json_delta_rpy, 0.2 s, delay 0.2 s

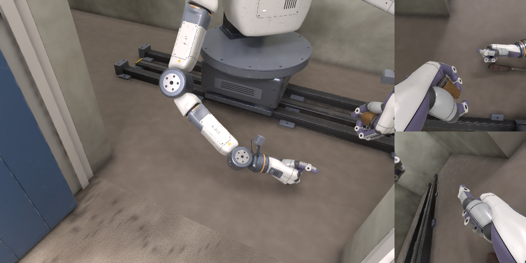R 505 -27 80, -24 97 -8, 96 22 -15, 0, tips 54 100 78, 23 47 56, 5 45 53, -12 42 47, -29 47 64. L 537 55 253, -74 -8 -66, -67 15 73, 9, tips 15 -30 123, 22 -52 99, 3 -58 116, -12 -51 94, -20 -31 78. Base. Camera 977 -542 746, -71 22 -67, 29 96 1

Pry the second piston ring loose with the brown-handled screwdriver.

{"right": {"position": {"x": 7.8, "y": 4.0, "z": 4.5}, "rotation": {"roll": -1.4, "pitch": -1.2, "yaw": -1.0}, "little": {"little_x": 0.0, "little_y": 0.0, "little_z": -1.1}}, "left": {"position": {"x": 5.0, "y": 6.0, "z": 5.9}, "grip": 0.00}}
